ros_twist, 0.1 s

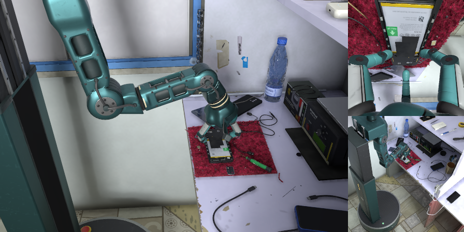R 443 119 35, -4 39 -92, -89 41 21, 64, tips 0 -42 149, 38 22 151, -30 17 149. Camera 280 -698 628, 3 84 -54, 100 -5 -2

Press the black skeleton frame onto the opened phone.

twist: {linear: {x: 0.000, y: 0.000, z: 0.000}, angular: {x: 0.00, y: 0.00, z: 0.00}}
gripper: {position: 0.049}
thumb: {thumb_x: 0.000, thumb_y: 0.000, thumb_z: 0.000}
index: {index_x: 0.000, index_y: 0.000, index_z: 0.000}
middle: {middle_x: 0.000, middle_y: 0.000, middle_z: 0.000}
